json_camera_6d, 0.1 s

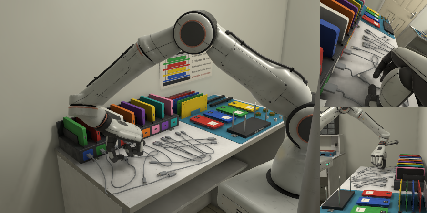R -120 193 1105, 3 90 43, 88 -22 41, 8, tips 24 45 154, 25 89 156, 9 61 105, -14 57 93, -30 56 85. Base. Camera 572, -2 -94 -34
{"arm": {"position": [-0.120, 0.193, 1.105], "rotation": [-0.470, -0.367, 0.803, 0.882, -0.224, 0.414], "gripper": 0.008, "thumb": [0.024, 0.045, 0.154], "index": [0.025, 0.089, 0.156], "middle": [0.009, 0.061, 0.105], "ring": [-0.014, 0.057, 0.093], "little": [-0.030, 0.056, 0.085]}, "base": [0.000, 0.000, 0.000]}

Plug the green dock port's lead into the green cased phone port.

{"arm": {"position": [-0.122, 0.194, 1.112], "rotation": [-0.439, -0.372, 0.818, 0.898, -0.215, 0.384], "gripper": 0.008, "thumb": [0.024, 0.045, 0.154], "index": [0.024, 0.088, 0.156], "middle": [0.008, 0.062, 0.105], "ring": [-0.014, 0.057, 0.094], "little": [-0.030, 0.056, 0.084]}, "base": [0.000, 0.000, 0.000]}
